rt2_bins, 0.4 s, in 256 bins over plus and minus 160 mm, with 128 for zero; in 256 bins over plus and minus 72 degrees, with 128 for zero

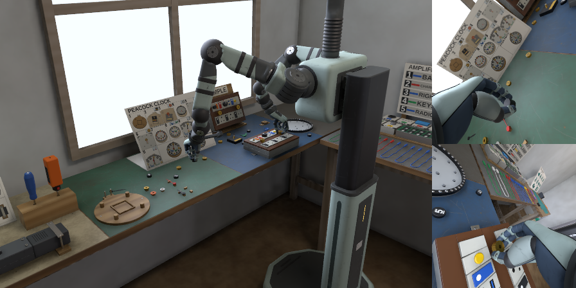R 409 -175 66, 1 0 -100, -89 -46 -1, 16, tips 12 24 104, 20 53 105, 5 52 105, -9 36 47. L 411 398 109, 0 0 -100, -98 19 0, 11, tips 14 -27 104, 20 -50 106, 5 -51 105, -8 -36 47. Base. Camera -725 1293 800, 68 -61 -40, -67 -74 -2

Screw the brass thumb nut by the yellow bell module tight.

0 128 128 128 128 128 127 253 128 124 129 128 131 129 128 130 129 128 128 128 128 128 128 128 128 128 255 128 128 128 128 128 128 128 128 128 128 128 128 128 128 128
